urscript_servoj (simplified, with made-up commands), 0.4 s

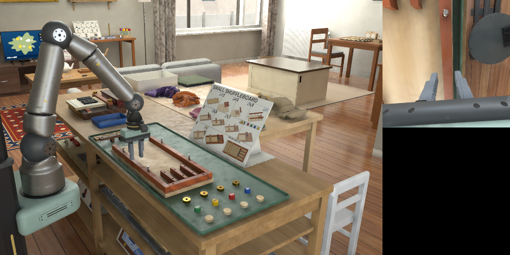R joints -12 14 -34 131 13 38 73, 382 -118 76, 0 0 -100, -97 24 0, 31. Torso joints 407. Base. Camera -559 -1156 693, 73 59 -34, 63 -78 0
servoj([-0.2139, 0.2420, -0.5964, 2.2849, 0.2195, 0.6691, 1.2759])
rq_move(182)
set_torso([0.407])
set_base([0.000, 0.000, 0.0000])

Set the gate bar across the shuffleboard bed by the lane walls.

servoj([-0.3016, 0.2397, -0.5066, 2.2095, 0.1735, 0.7291, 1.2142])
rq_move(157)
set_base([0.000, 0.000, 0.0002])
